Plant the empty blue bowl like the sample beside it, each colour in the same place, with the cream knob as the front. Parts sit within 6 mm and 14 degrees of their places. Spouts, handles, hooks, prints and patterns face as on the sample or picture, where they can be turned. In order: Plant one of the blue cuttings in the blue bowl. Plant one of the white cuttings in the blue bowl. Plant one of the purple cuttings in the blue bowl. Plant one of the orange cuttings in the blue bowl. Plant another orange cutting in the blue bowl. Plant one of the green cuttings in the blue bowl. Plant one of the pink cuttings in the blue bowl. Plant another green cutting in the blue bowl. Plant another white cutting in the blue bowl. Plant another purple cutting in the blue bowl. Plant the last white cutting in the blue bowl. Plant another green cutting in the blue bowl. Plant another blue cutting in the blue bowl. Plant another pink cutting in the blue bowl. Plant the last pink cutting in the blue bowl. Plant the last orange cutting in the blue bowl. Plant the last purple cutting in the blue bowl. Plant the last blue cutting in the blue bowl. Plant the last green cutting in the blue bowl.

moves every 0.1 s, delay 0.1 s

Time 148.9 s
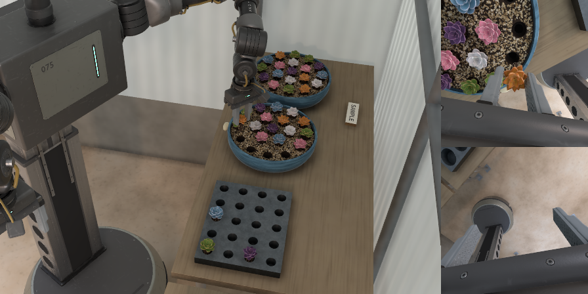C543 R412705397500600500437500422110e355632422 L521788586500600499417500444032e519695642

hold
hold
hold
L499510500
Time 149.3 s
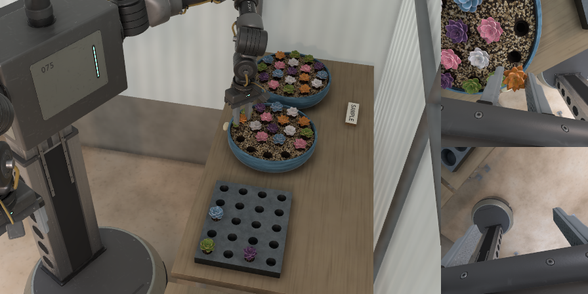C543 R412705397500600500437500422110e355632422 L521788586500600500417500444032e519695642

L499520500
L499530500
L500533499
L500531499
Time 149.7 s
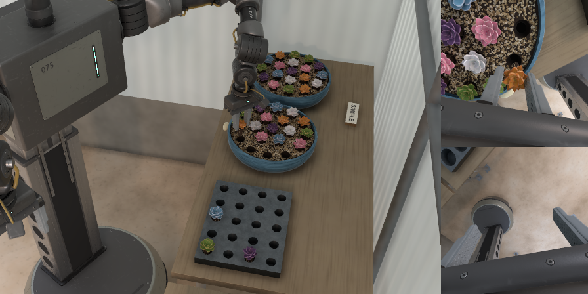C543 R412705397500600500437500422110e355632422 L521799586500600500417500444032e520699639

L500525500
L500517500
L500511500
L500506500
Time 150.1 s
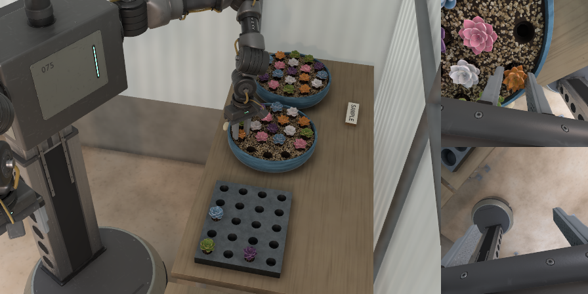C543 R412705397500600500437500422110e355632422 L521805586500600500417500444032e521702637

hold
hold
L499500501500500500514
hold
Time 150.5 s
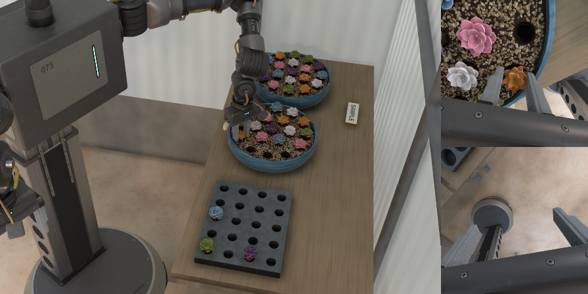C543 R412705397500600500437500422110e355632421 L521805586500600500417500444033e521702637

hold
L500500500
L500499499
L500492499
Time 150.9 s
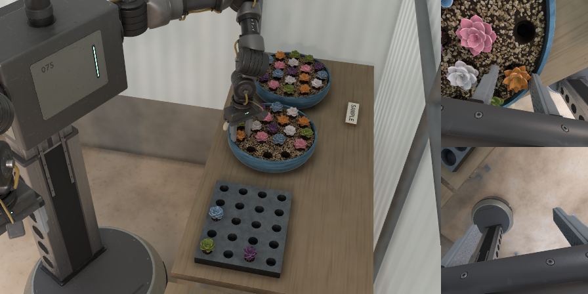C543 R412705397500600500437500422110e355632422 L521805586500600500417500444046e521702637

L500483497
L501475486e506486492
L501472471
L503477455
